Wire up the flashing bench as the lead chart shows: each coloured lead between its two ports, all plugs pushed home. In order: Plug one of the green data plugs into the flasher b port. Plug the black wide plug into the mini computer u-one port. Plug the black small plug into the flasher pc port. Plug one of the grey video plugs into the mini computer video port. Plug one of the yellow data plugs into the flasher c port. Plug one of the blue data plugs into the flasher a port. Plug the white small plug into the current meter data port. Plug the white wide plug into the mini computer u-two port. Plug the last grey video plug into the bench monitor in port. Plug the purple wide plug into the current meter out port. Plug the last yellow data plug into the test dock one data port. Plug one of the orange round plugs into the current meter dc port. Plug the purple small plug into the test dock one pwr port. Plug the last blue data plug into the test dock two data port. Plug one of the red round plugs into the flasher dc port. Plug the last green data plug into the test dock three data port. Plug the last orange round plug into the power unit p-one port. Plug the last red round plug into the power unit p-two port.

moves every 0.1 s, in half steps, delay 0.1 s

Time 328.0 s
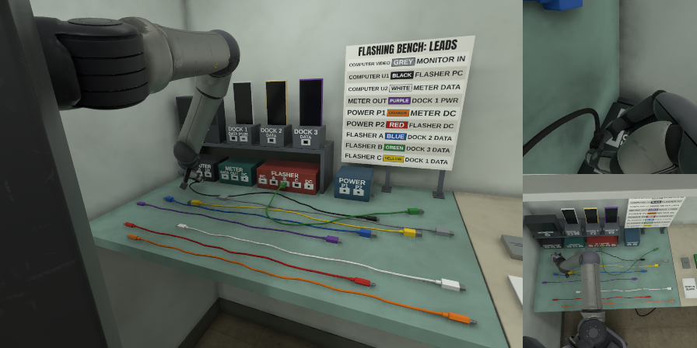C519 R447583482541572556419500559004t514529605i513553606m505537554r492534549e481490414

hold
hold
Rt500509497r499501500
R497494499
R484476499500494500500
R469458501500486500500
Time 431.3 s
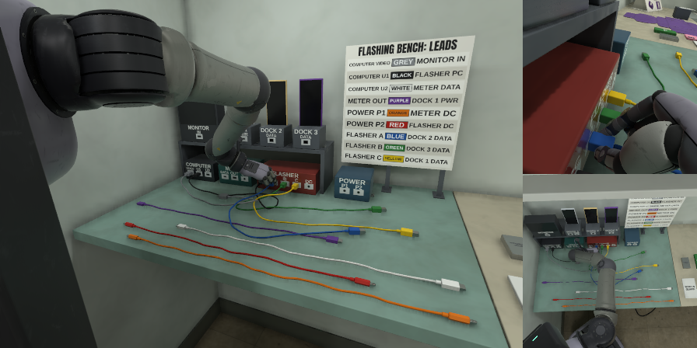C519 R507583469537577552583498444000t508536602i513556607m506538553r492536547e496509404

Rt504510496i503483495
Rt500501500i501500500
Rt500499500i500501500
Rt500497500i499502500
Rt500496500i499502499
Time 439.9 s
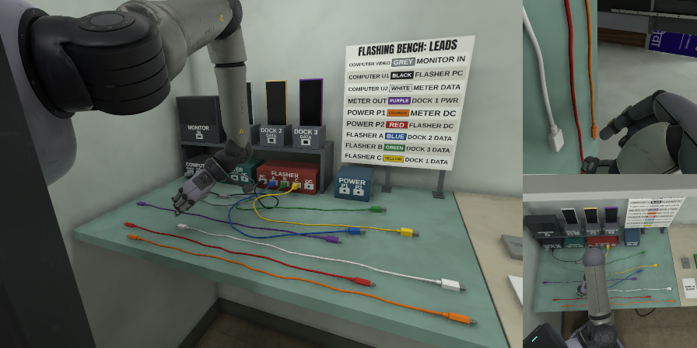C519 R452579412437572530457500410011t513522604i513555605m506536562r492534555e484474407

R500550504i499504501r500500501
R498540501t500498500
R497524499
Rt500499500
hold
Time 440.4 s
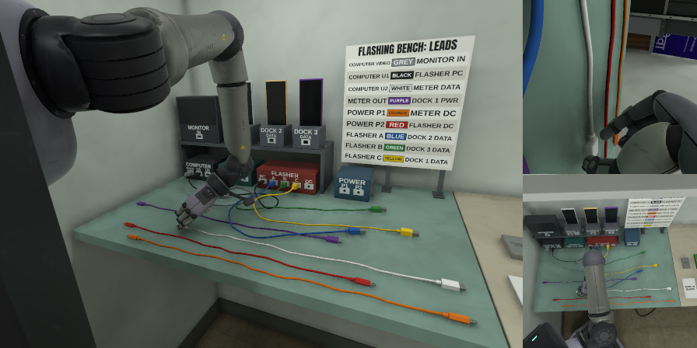C519 R452589414436572529458499409011t513522604i512556605m506536563r492534556e484483410

R499500498
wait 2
Rt500504500i500495500
hold
Rt500504500i501495500
Rt500503500i501494500
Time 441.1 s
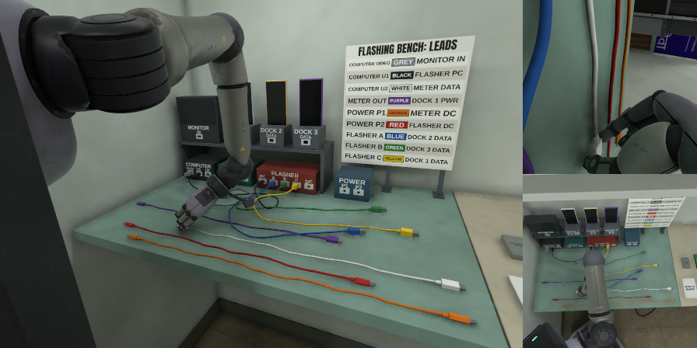C519 R452589414437572529458500409007t513525604i513553605m506536563r492534556e484483410

Rt500503500i501495500
Rt500503500i501495500
Rt500501500i500497499
Rt500505498i501493497m500500498r500500499
Rt501510496i502488495m500500497r500500497
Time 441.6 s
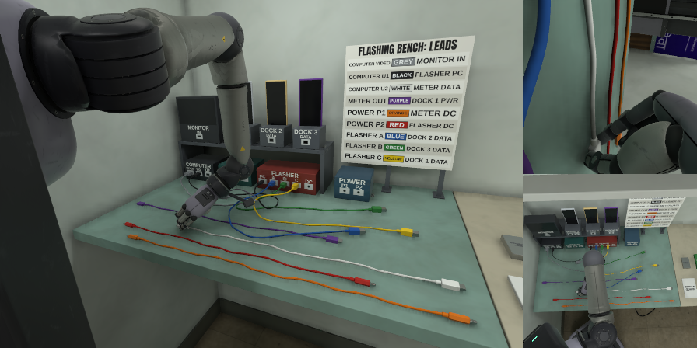C519 R452589413437572529458500409004t513526605i513549606m506536563r492534556e484483410

Rt501508497i501492497
R499496498t501506499i501496499m500500497
R499492498m500500497r500500498
R499484498r500500498
R497478499i501494498m500500497r500500498
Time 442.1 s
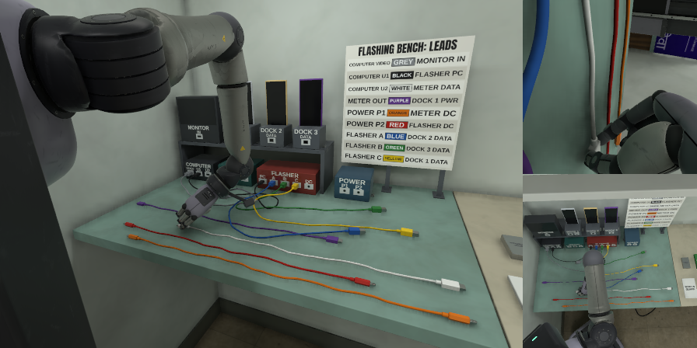C519 R452589413437572529458500409003t513527604i514548605m506536558r492534552e484483410

R497474499
R497472499m500500498r500501498
R497472499
R500476500
R500482500
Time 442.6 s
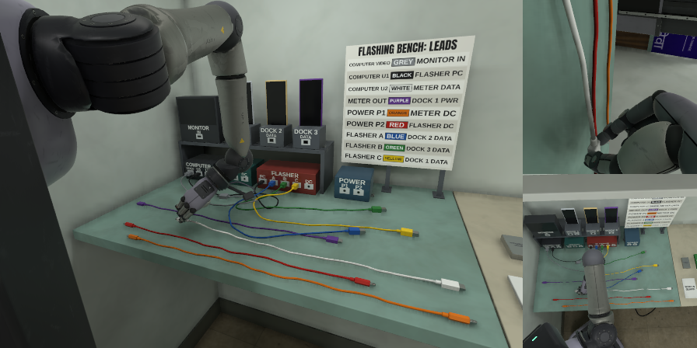C519 R451584414437572529458500409003t513527604i514548605m506537556r492535550e484479409

R499490498
hold
hold
hold
R500490509500508500500
R501482520500518500500
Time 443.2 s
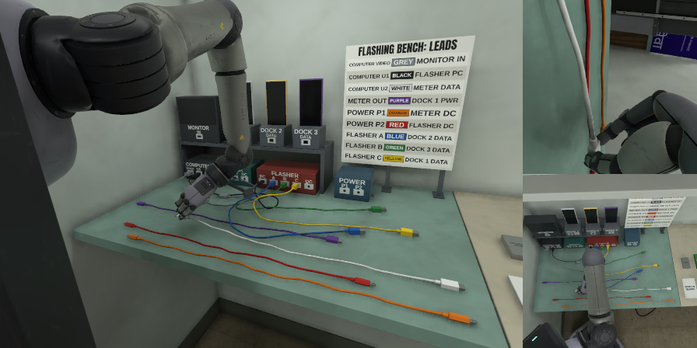C519 R452582414437572529458500409003t513527604i514548605m506537555r492535549e484477408

R502472535500530500500
R504466546500538500500
R505462552500544500500
R506464555500546500500
R507468557500548500500
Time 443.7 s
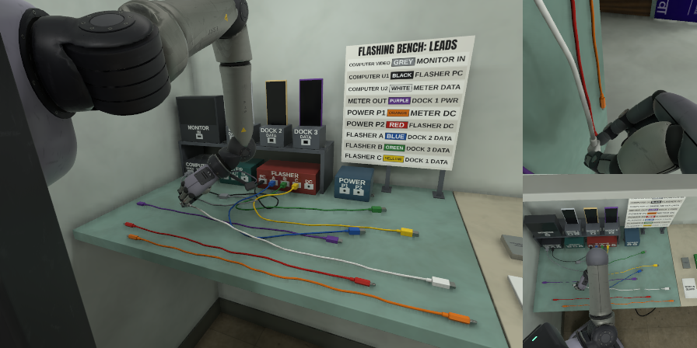C519 R453577422445572542439500421003t513527604i514548605m506537555r492535549e487473405

R506474558500550500500
R506480558500550500500t501506498i500495498m500501499r500501499
R504488559500550500500
R504494559502548499500
R505496561502548499500
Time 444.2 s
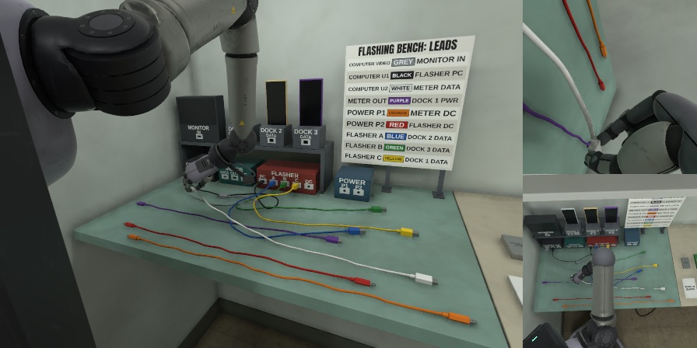C519 R454573434462572558416499446004t513527604i513548605m506537555r492536549e492469401

R505498561502550499500
R505498561500550500500t501507498i501493498
R504498559500550500500t501508498i501492498m500500499r500500499
R504498559500550500500t502510497i502491497
R504498559500550500500t502511496i502489496
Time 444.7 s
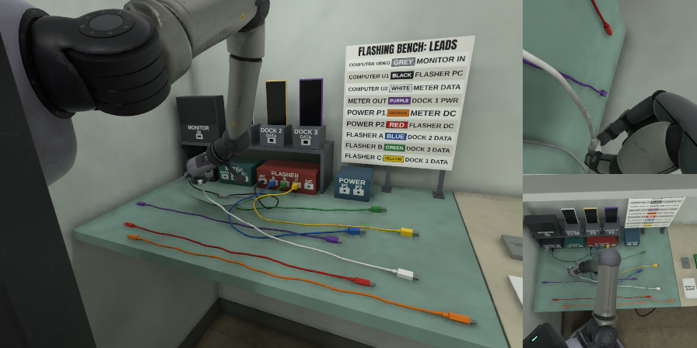C519 R456573447484572568403500478003t513527604i513548605m506538554r492536548e497471399

R505500561500548500500t502512496i502488495m500500499
R505500561500548500500t502513496i502488495
R505502561500548500500t501513496
R503504562502550499500
R503506562502550499500
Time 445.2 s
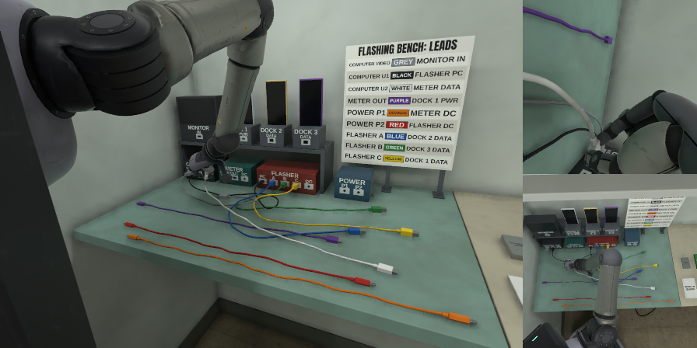C519 R458573460507572569401499511003t513527604i514548605m506538553r492536548e499474400

R508508568502548499500
R512512570500544500500
R516516570500534500500
R518520561500522500500
R514516540
